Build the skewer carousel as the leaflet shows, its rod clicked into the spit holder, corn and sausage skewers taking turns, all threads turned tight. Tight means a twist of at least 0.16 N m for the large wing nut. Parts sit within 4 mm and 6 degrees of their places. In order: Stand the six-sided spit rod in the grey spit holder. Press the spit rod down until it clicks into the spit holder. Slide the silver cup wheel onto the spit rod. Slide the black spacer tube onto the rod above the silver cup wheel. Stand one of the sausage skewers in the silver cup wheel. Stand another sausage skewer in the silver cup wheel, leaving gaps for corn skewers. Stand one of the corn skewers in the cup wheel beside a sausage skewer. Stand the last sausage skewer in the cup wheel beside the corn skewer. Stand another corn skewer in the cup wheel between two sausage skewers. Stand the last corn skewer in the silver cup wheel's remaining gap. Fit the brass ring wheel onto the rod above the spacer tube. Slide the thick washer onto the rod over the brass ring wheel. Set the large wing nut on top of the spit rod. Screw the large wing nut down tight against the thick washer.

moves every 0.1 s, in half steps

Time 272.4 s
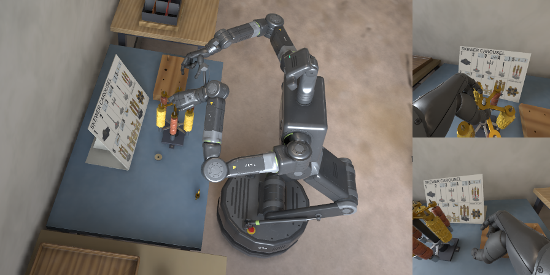C554 R523861596480572433404500529031t514515624i515578626m507544574r490540566l478539559e623837663 L510840541476581553592500540027t515482625i515424626m506456567r490459559l478460554e547844458

L504444498m500500506l501500503
L504462498m500500506r500500504l500500503
L502476498r500500502l500500502
Lr500500502
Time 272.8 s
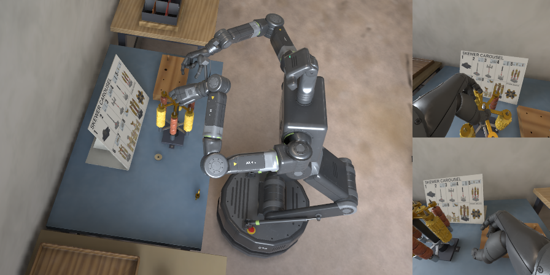C554 R523861596480572434404500529031t514515624i515578626m507544574r490540566l478539559e623837664 L510834541477581553592500540027t515482625i515424626m506456573r490459564l478460557e547838460

hold
Lr500500502l501500501
hold
Lt500501500i500499500
Lt500507501i500491501
Lt500518501i500481501
Lt500526499i500474498
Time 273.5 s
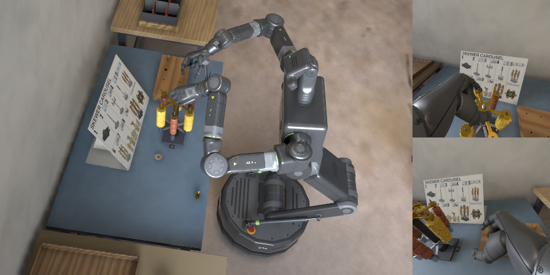C554 R523861596480572434404500529031t514515624i515578626m507544574r490540566l478539559e623837663 L510834541476581553592500540038t515489626i515415627m506456574r490459566l479460559e547838460

Lt500524498i500479497l500501501
hold
hold
hold
